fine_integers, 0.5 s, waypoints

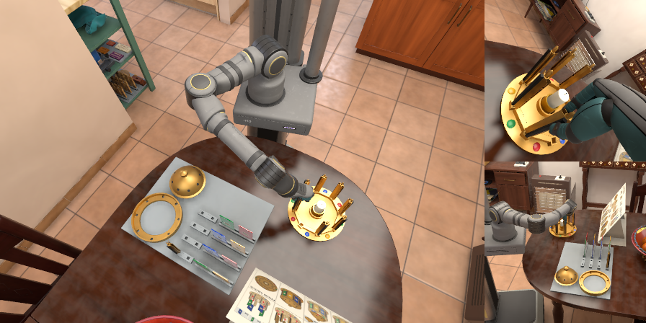R 436 182 126, 0 -1 -100, -14 99 -1, 3, tips 13 27 105, 13 48 106, 5 38 54. Base. Camera 776 93 918, -48 -13 -87, -22 97 -2
43642,18170,12634,2125,-31302,92,326,1288,2717,10481,1316,4849,10624,548,3756,5391,0,0,0

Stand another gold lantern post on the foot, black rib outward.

43645,18172,12655,1917,-31358,83,1430,1269,1944,10479,1213,5800,10571,548,3655,5590,77,43,6
